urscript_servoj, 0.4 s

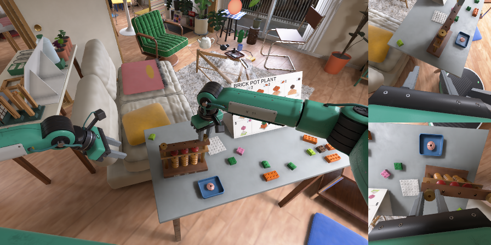R joints 77 18 -92 87 -102 83 -146, 597 -15 976, 0 1 -100, -59 81 1, 26. L joints 55 80 -77 128 -107 42 -2, 470 285 1011, 35 -45 -82, -79 -62 0, 49. Torso joints 760. Base. Head 7 47. Camera 135 12 1551, 67 8 -74, 12 -99 0
servoj([1.3437, 0.3177, -1.6035, 1.5148, -1.7798, 1.4455, -2.5557]) # right
rq_move(194) # right
servoj([0.9631, 1.3901, -1.3444, 2.2419, -1.8685, 0.7395, -0.0421]) # left
rq_move(141) # left
set_torso([0.760])
set_base([0.000, 0.000, 0.0000])
set_head([0.1216, 0.8219])

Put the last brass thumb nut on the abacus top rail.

servoj([1.3439, 0.3244, -1.6037, 1.5202, -1.7799, 1.4451, -2.5564]) # right
rq_move(255) # right
servoj([0.9623, 1.3891, -1.3447, 2.2448, -1.8738, 0.7404, -0.0377]) # left
set_head([0.1190, 0.8227])
